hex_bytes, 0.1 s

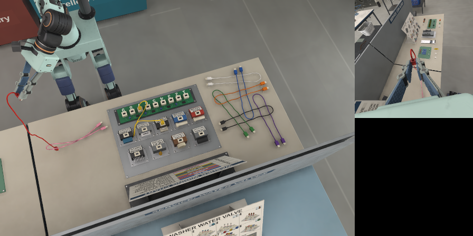R -492 984 478, -56 65 -52, -68 0 73, 15. Base. Camera 1550, 3 93 37, 100 -3 0

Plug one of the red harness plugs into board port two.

8107FE7FA800800800FF1800800800
